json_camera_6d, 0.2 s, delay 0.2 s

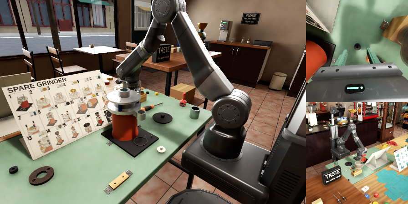R -123 24 991, -5 90 43, 17 -41 90, 61. Base. Camera 515, 5 -90 -43
{"arm": {"position": [-0.123, 0.024, 0.991], "rotation": [-0.985, -0.120, 0.128, 0.166, -0.414, 0.895], "gripper": 0.061}, "base": [0.000, 0.000, 0.000]}

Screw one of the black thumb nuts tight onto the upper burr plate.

{"arm": {"position": [-0.125, 0.058, 1.008], "rotation": [-0.985, -0.115, 0.130, 0.167, -0.420, 0.892], "gripper": 0.046}, "base": [0.000, 0.000, 0.000]}
